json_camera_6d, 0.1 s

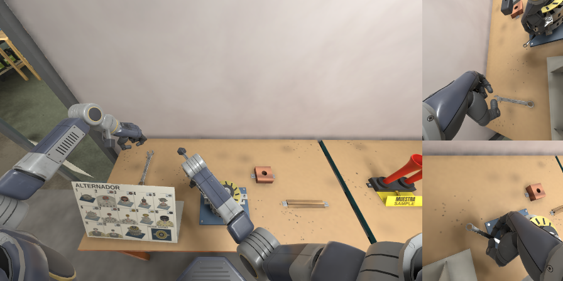R -69 204 766, -40 72 57, 69 -18 71, 1, tips 18 34 107, 19 55 108, 6 45 62, -10 43 56, -22 42 50. L -328 27 713, -25 63 74, -79 31 -53, 8, tips 18 -31 106, 18 -64 108, 6 -44 74, -10 -41 66, -22 -39 60. Base. Head 0 50. Camera 838, 0 -64 -77
{"right": {"position": [-0.069, 0.204, 0.766], "rotation": [-0.611, -0.671, 0.420, 0.685, -0.182, 0.705], "gripper": 0.001, "thumb": [0.018, 0.034, 0.107], "index": [0.019, 0.055, 0.108], "middle": [0.006, 0.045, 0.062], "ring": [-0.010, 0.043, 0.056], "little": [-0.022, 0.042, 0.050]}, "left": {"position": [-0.328, 0.027, 0.713], "rotation": [0.560, 0.715, -0.419, -0.790, 0.307, -0.531], "gripper": 0.008, "thumb": [0.018, -0.031, 0.106], "index": [0.018, -0.064, 0.108], "middle": [0.006, -0.044, 0.074], "ring": [-0.010, -0.041, 0.066], "little": [-0.022, -0.039, 0.060]}, "base": [0.000, 0.000, 0.000], "head": [0.001, 0.872]}

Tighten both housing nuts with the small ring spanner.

{"right": {"position": [-0.066, 0.202, 0.769], "rotation": [-0.566, -0.695, 0.443, 0.718, -0.152, 0.679], "gripper": 0.000, "thumb": [0.019, 0.041, 0.103], "index": [0.019, 0.051, 0.106], "middle": [0.006, 0.045, 0.062], "ring": [-0.010, 0.044, 0.056], "little": [-0.022, 0.042, 0.050]}, "left": {"position": [-0.328, 0.027, 0.713], "rotation": [0.560, 0.715, -0.419, -0.790, 0.307, -0.531], "gripper": 0.008, "thumb": [0.018, -0.031, 0.106], "index": [0.018, -0.063, 0.108], "middle": [0.006, -0.044, 0.074], "ring": [-0.010, -0.041, 0.065], "little": [-0.021, -0.039, 0.060]}, "base": [0.000, 0.000, 0.000], "head": [0.001, 0.871]}
